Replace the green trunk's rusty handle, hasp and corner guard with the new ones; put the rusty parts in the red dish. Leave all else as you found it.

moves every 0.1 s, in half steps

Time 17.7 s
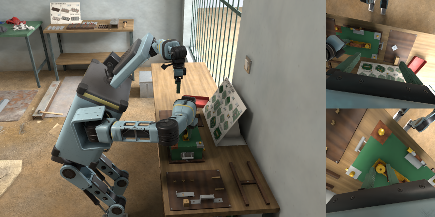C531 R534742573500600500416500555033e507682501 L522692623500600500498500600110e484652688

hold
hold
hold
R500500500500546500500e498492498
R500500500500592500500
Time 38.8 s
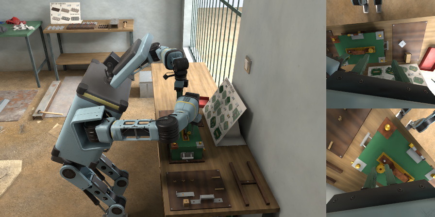C531 R540736573500600500416500554024e507680502 L526709615500600500528500596057e490660684

R549508500 L523594459500548500468e535544471
R535518499 L521594459500548500500e534544467
R516524501 L520590461500546500500
R504528499 L518572466500536498500
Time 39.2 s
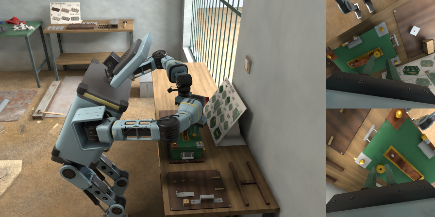C531 R546740573500600500416500554024e508682506 L531729606499600500559500581032e498669677

R500526500 L512550476500526498500
R500516500 L506526489
R500504500500500500511 L500508498500504500500
hold
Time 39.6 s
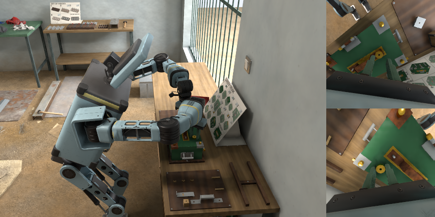C531 R546743573500600500416500554034e508684506 L532734604500600500566500575032e500673674

hold
hold
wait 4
R500496500
R501472496500506500500
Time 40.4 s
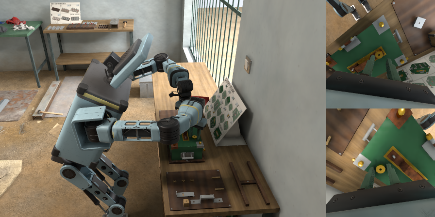C531 R546743573500600500416500554035e508684506 L532734604500600500566500575032e500673674

R502450488500518500510
R501460466500548500500
R503486444498576502500
R505500432498590502500
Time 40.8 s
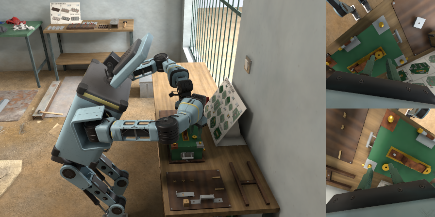C531 R546735566500600500438500579045e506680500 L531734604500600500566500575032e500673674

R505504432498592502500e486490451
R505506432498592502500e482492449
R505508432500592500500e482498449
R507512430500592500500e480502448
